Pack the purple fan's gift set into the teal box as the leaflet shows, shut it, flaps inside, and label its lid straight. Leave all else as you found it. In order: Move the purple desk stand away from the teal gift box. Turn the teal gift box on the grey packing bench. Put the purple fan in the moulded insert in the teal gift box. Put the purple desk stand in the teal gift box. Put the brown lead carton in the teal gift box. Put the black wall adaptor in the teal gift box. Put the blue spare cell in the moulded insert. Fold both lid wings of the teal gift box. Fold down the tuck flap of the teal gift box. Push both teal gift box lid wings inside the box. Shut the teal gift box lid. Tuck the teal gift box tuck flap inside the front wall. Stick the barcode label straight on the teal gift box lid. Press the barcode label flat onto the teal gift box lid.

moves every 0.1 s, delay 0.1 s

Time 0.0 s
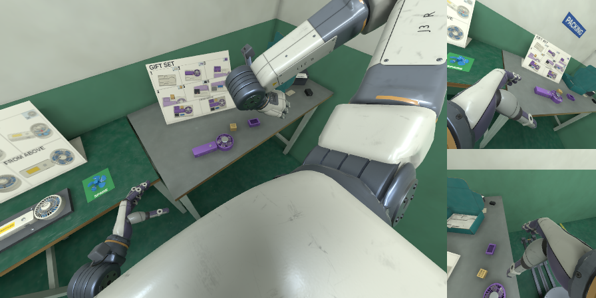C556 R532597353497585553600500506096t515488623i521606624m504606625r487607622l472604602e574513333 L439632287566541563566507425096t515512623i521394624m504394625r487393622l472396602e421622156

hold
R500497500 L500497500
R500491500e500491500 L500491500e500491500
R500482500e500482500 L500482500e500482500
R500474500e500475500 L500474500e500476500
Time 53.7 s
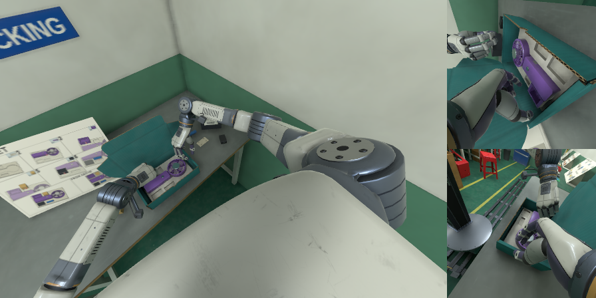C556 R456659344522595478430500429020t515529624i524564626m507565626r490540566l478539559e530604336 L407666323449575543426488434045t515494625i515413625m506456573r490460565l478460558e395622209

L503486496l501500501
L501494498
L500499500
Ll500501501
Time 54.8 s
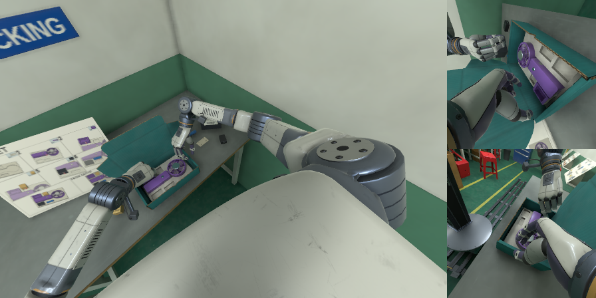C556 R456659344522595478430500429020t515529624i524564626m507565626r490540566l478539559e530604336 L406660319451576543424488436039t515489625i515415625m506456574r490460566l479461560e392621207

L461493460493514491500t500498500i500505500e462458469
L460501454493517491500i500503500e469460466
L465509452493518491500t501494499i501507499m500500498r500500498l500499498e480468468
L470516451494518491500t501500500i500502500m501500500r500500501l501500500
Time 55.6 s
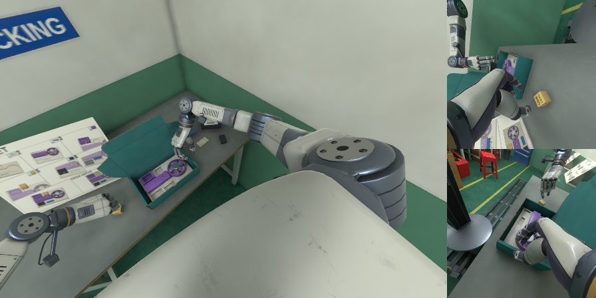C556 R456659344522595478430500429020t515529624i524564626m507565626r490540566l478539559e530604336 L384666288487589544404499473028t515483624i515424625m506456574r490460566l479461559e375599187

hold
hold
L501500500
hold
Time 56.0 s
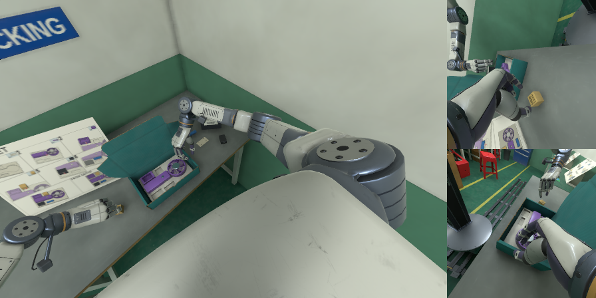C556 R456659344522595478430500429020t515529624i524564626m507565626r490540566l478539559e530604336 L382667285490590543403500477031t515484624i515422625m506456574r490460566l478461560e375599186

hold
hold
L499508502
L498515505
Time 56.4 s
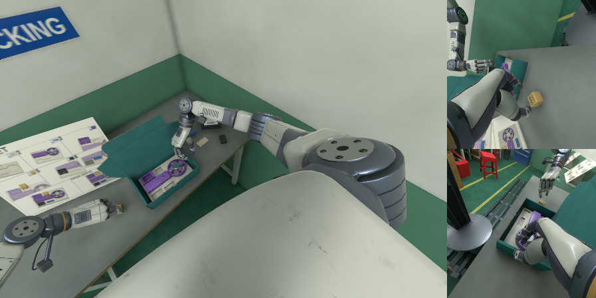C556 R456659344522595478430500429020t515529624i524564626m507565626r490540566l478539559e530604336 L383667285490590543403500477031t515484624i515422625m506456574r490460566l478461560e375599186

L498519506500499500500
L498518506
L499517505
L499514504
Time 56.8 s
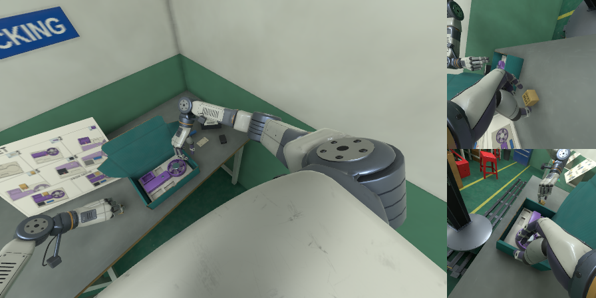C556 R456659344522595478430500429020t515529624i524564626m507565626r490540566l478539559e530604336 L382675287490590543403500476031t515484624i515422625m506456574r490460566l478461560e377603189

L499509502
hold
hold
hold
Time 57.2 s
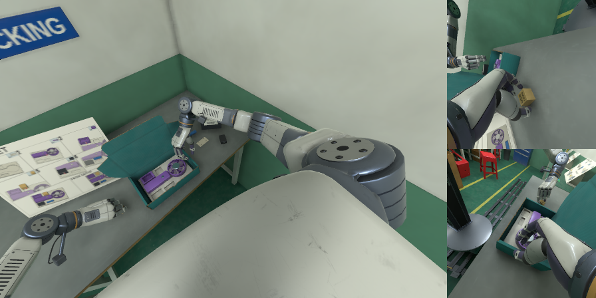C556 R456659344522595478430500429020t515529624i524564626m507565626r490540566l478539559e530604336 L381678288489590543403500476031t515484624i515422625m506456574r490460566l478461560e378605191

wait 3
Lt500488500i500512500
hold
Lt500489500i500512500
Lt500498499i500503499
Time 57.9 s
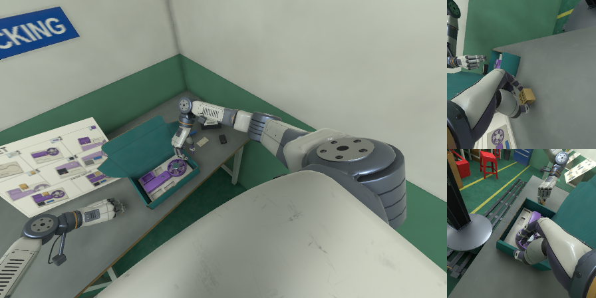C556 R456659344522595478430500429020t515529624i524564626m507565626r490540566l478539559e530604336 L381678288489590543403500476017t515475624i515431625m506456574r490460566l478461560e378605191

Lt501494498i501506498m500500498r500500498l501500498
Lt501490497i502510497m500500497r500500497
L501492501i501509498m500500497r500500497l501500497
L502478502i501510498m500500497r500500497
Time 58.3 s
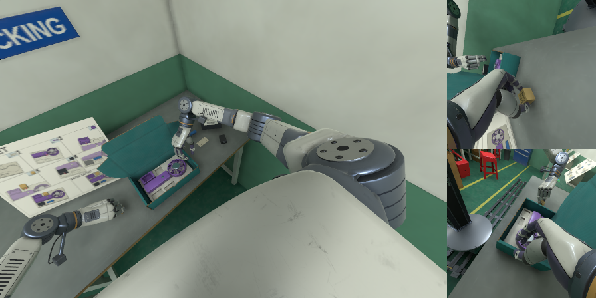C556 R456659344522595478430500429020t515529624i524564626m507565626r490540566l478539559e530604336 L381678288489590543403500476016t515474624i516432625m506456572r490460564l479461558e378605191

L505466507500499502500t500490498m500500497r500500497l501500498
L511460513500497504500m500500497r500500497l500500498
L522463523499496506500m500500497r500500497l500500498
L530467532499494508500
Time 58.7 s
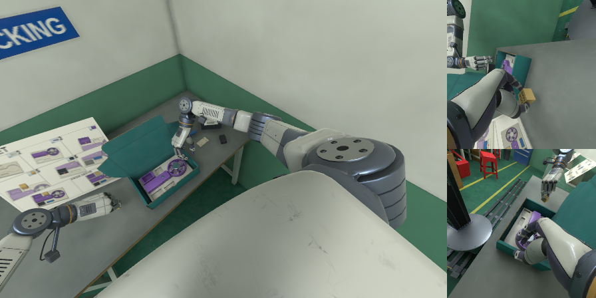C556 R456659344522595478430500429020t515529624i524564626m507565626r490540566l478539559e530604336 L384665291485589542404497473016t515474624i516432625m507456568r490460560l479461555e375601190

L537474539499492509500t501490498m500500497r500499497l500499498
L539479543500490509500
L541486544500488506500m500500497l500499498
L542492545501485504500
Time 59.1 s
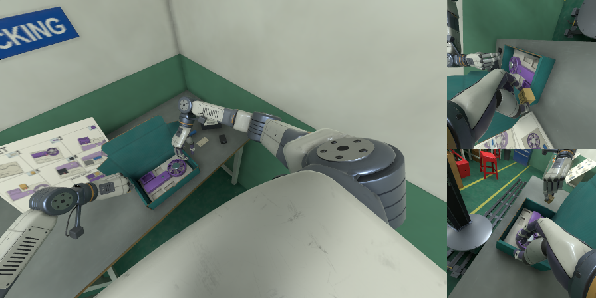C556 R456659344522595478430500429020t515529624i524564626m507565626r490540566l478539559e530604336 L396656304472588539407486465016t515474624i516432625m507456565r490459558l479460553e375602199

L540499544502483502500m500499498r499499499l500499499
L540503544503483501500
L534512541503484500500
L525522536503487500500r500498499l500499499
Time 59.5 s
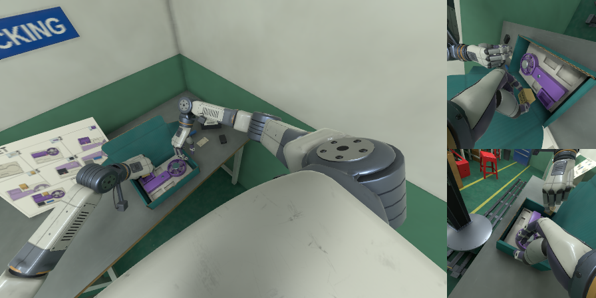C556 R456659344522595478430500429020t515529624i524564626m507565626r490540566l478539559e530604336 L414654323460585534419484444016t515474624i516432625m507455563r490458557l478459551e383611217

L513529527502491500500
L502529517
L496522509
L496513503
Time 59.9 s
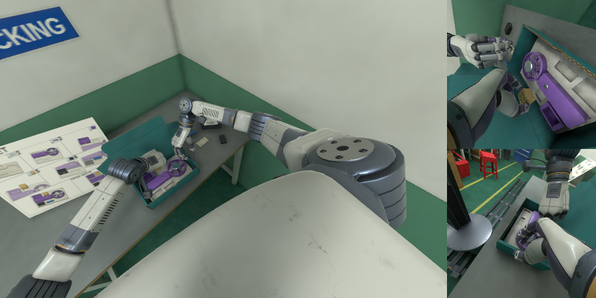C556 R456659344522595478430500429020t515529624i524564626m507565626r490540566l478539559e530604336 L418664333457585531425486435016t515474624i516432625m507455563r490457556l478458551e394617227

hold
L500501499
hold
hold
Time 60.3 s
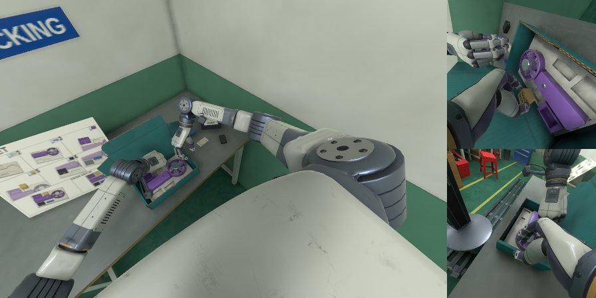C556 R456659344522595478430500429020t515529624i524564626m507565626r490540566l478539559e530604336 L418666334457585531425486435016t515474624i516432625m507455563r490457556l478458551e394618227

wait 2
L499506501501499500500
L499513501
L499516501501499499500
L499514501
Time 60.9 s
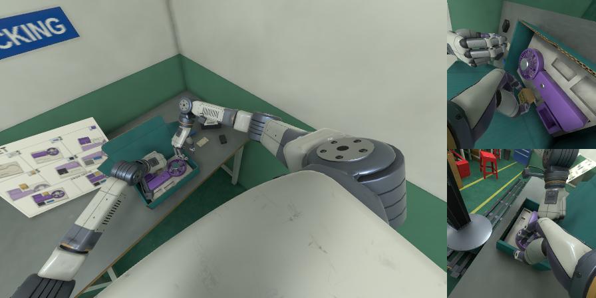C556 R456659344522595478430500429020t515529624i524564626m507565626r490540566l478539559e530604336 L417668334457585531426486435016t515474624i516432625m507455563r490457556l478458551e395619227

L499510500501500500500
L500507500
L500505500
L501504500
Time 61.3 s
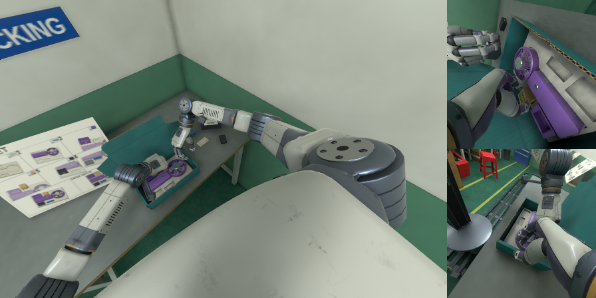C556 R456659344522595478430500429020t515529624i524564626m507565626r490540566l478539559e530604336 L417673334457584532426487434016t515474624i516432625m507455563r490457556l478458551e396620226

L503502500
L503501499500499499500
L502501500499499497500t502490498
L499501501498499495500
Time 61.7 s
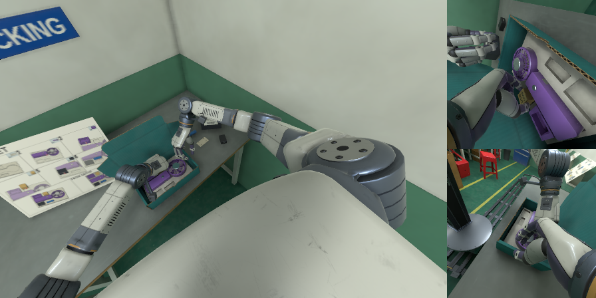C556 R456659344522595478430500429020t515529624i524564626m507565626r490540566l478539559e530604336 L418674334457585532426488434016t515474624i516432625m507455563r490457556l478458551e397620226

L498500502497500494500
L497501501497500494500
hold
hold
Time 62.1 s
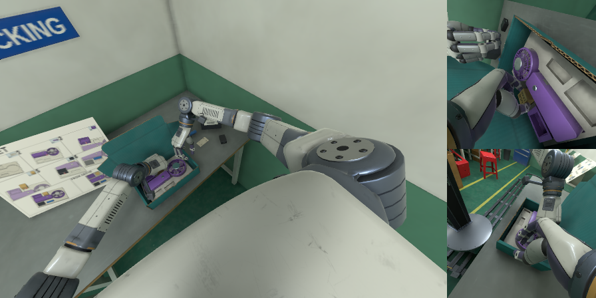C556 R456659344522595478430500429020t515529624i524564626m507565626r490540566l478539559e530604336 L418675334463588529426491434016t515474624i516432625m507455563r490457556l478458551e396619228

hold
Lt500495499i500505499
Lt499500500i500501500
Lt500502500i500498500
